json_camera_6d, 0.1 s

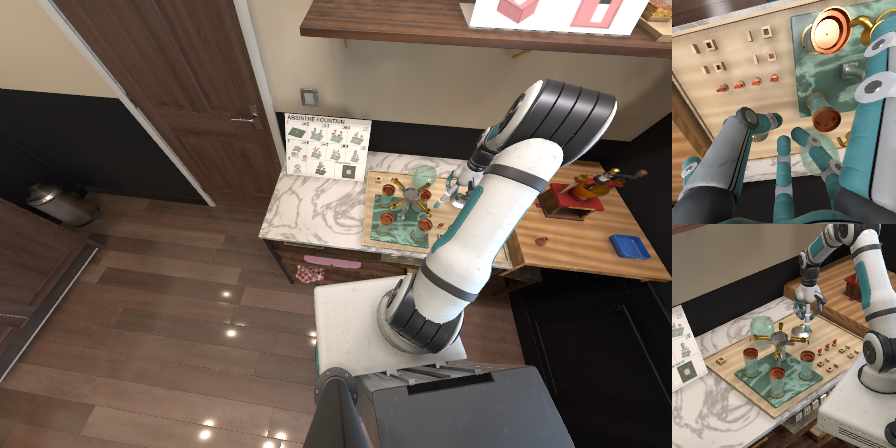R 473 -121 886, 0 50 86, -30 -82 48, 18, tips 0 -17 146, 113 -37 129, 10 14 146, -10 14 147, -113 -37 129. Base. Camera 1792, 0 -50 -86
{"arm": {"position": [0.473, -0.121, 0.886], "rotation": [-0.953, 0.262, -0.150, -0.302, -0.823, 0.481], "gripper": 0.018, "thumb": [0.000, -0.017, 0.146], "index": [0.113, -0.037, 0.129], "middle": [0.010, 0.014, 0.146], "ring": [-0.010, 0.014, 0.147], "little": [-0.113, -0.037, 0.129]}, "base": [0.000, 0.000, 0.000]}

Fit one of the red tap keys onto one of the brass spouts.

{"arm": {"position": [0.519, -0.097, 0.893], "rotation": [-0.985, 0.156, -0.079, -0.175, -0.849, 0.499], "gripper": 0.018, "thumb": [0.000, -0.017, 0.146], "index": [0.112, -0.036, 0.129], "middle": [0.011, 0.014, 0.147], "ring": [-0.010, 0.014, 0.147], "little": [-0.113, -0.037, 0.129]}, "base": [0.000, 0.000, 0.000]}
